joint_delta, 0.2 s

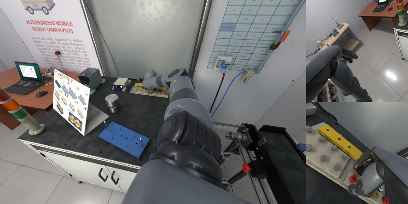R joints 35 83 -71 53 69 -40 76, 457 -808 41, -1 0 -100, 25 -97 -1, 27, tips 17 16 124, 26 76 125, 6 44 75, -13 40 66. L joints -1 93 49 120 98 -98 32, 429 392 488, 0 0 -100, -100 0 0, 96, tips 17 13 122, 29 -106 123, 6 -107 125, -18 -107 121. Torso joints 739. Base. Head -64 41. Camera 87 -76 622, 33 -68 -66, -90 -44 0

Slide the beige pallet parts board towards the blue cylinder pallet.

R499489500486500505495499t500500500i500500500m500500500r500500499
